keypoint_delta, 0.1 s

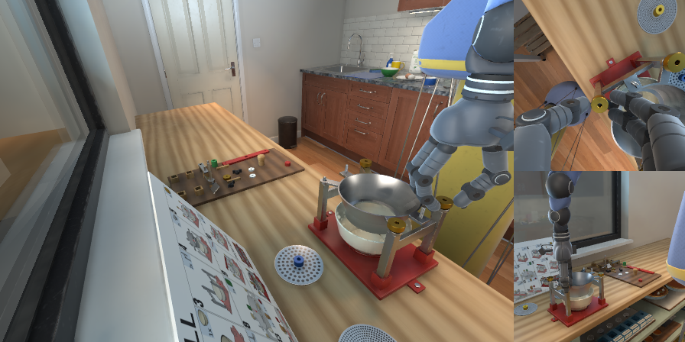R 326 280 362, -1 100 0, -99 -1 16, 29, tips 0 -27 176, 15 25 178, -15 25 178. Base. Camera 455, -3 49 87, 100 6 0

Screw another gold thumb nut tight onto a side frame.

R498500503505500522499500475t500500500i500499500m500499500 B500500500
